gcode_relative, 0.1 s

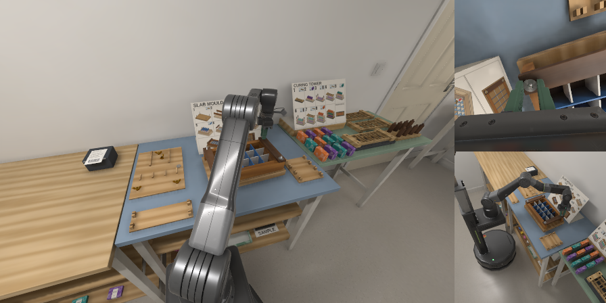R 632 -431 970, 0 0 -100, -98 17 0, 22. Base. Camera -84 -25 1491, 75 -20 -62, -26 -97 0

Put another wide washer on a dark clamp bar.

G91 G1 X-0.1 Y-0.3 Z-1.2 A0.0 B0.0 C0.0 S20.0
